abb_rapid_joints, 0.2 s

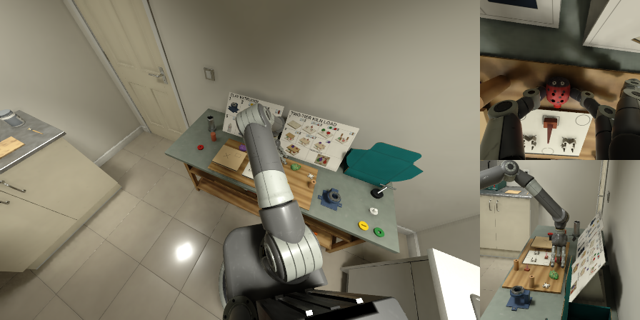R joints -8 67 -36 80 32 56 63, 673 -169 35, 0 -1 -100, -52 -85 1, 42, tips 0 -37 176, 30 119 162, 0 28 178, -30 122 159. Torso joints 845. Base. Camera 13 145 906, 60 -10 -80, -17 -99 0
MoveAbsJ [-7.8,66.9,-36.5,80.4,31.6,56.3,62.9], vmax, fine, tool0;
g_MoveTo 41.8;
Set_thumb [0.0,-37.4,175.8];
Set_index [30.3,118.6,162.3];
Set_middle [0.0,27.7,177.9];
Set_ring [-30.3,122.3,158.6];
Set_torso [844.9];
Set_base [0.0,0.0,0.0];

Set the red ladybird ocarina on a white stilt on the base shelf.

MoveAbsJ [-8.0,67.3,-36.8,80.3,31.3,56.4,63.3], vmax, fine, tool0;
g_MoveTo 25.9;
Set_thumb [0.0,-25.9,173.8];
Set_index [30.3,113.0,166.9];
Set_middle [0.0,14.9,174.2];
Set_ring [-30.3,114.4,164.6];
